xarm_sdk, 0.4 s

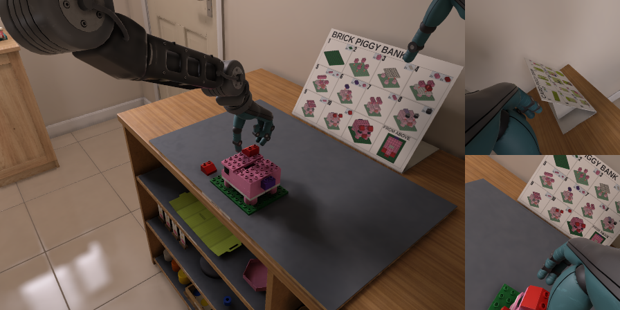R 99 -102 115, -2 -7 -100, 1 100 -7, 54, tips 15 12 125, 23 81 126, 6 81 125, -10 41 59. L 459 -29 407, 0 0 -100, -100 0 0, 96, tips 15 12 123, 21 -106 124, 4 -106 125, -13 -107 122. Base. Camera 680 -590 614, -66 49 -58, 60 80 -1
right.set_servo_cartesian([98.6, -102.4, 115.1, -176.1, -1.1, 179.6])
right.set_gripper_position(476)
right.move_thumb(14.8, 12.1, 124.5)
right.move_index(23.0, 81.2, 125.7)
right.move_middle(6.2, 80.6, 125.0)
right.move_ring(-9.9, 41.1, 59.3)
left.set_servo_cartesian([458.9, -28.8, 406.6, 180.0, 0.0, -90.0])
left.set_gripper_position(850)
left.move_thumb(15.1, 12.0, 123.1)
left.move_index(21.1, -105.7, 124.2)
left.move_middle(4.0, -106.2, 125.3)
left.move_ring(-12.5, -106.9, 121.6)
base.move(0.0, 0.0, 0.0)

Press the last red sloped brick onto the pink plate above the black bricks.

right.set_servo_cartesian([45.9, -147.3, 131.7, -175.8, -0.7, 180.1])
right.set_gripper_position(520)
right.move_thumb(15.0, 9.7, 124.5)
right.move_index(23.9, 83.7, 125.5)
right.move_middle(6.2, 84.2, 124.9)
right.move_ring(-9.9, 39.9, 65.6)
left.set_servo_cartesian([458.8, -28.9, 406.3, 180.0, 0.0, -90.0])
base.move(-0.1, 0.0, 0.0)
